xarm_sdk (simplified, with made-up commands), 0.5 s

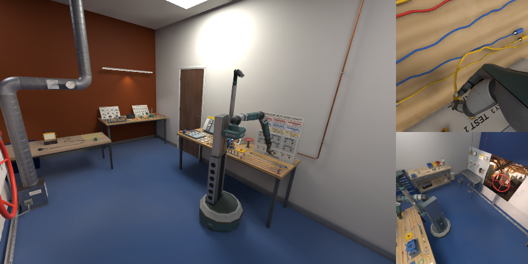R 456 498 878, 79 28 -55, -61 24 -75, 4, tips 15 34 124, 16 60 125, 7 45 62. Base. Camera 627 -1735 1711, -49 82 -28, 85 53 5
arm.set_servo_cartesian([455.9, 497.6, 877.6, -126.1, 21.1, -85.0])
arm.set_gripper_position(33)
arm.move_thumb(15.4, 34.1, 123.8)
arm.move_index(15.5, 60.2, 125.2)
arm.move_middle(6.6, 45.3, 62.5)
base.move(0.0, 0.0, 0.0)

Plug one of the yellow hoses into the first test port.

arm.set_servo_cartesian([452.5, 525.5, 873.0, -125.2, 14.8, -72.5])
arm.set_gripper_position(0)
arm.move_thumb(16.3, 42.3, 121.9)
arm.move_index(16.7, 52.2, 122.8)
arm.move_middle(6.6, 45.4, 62.2)
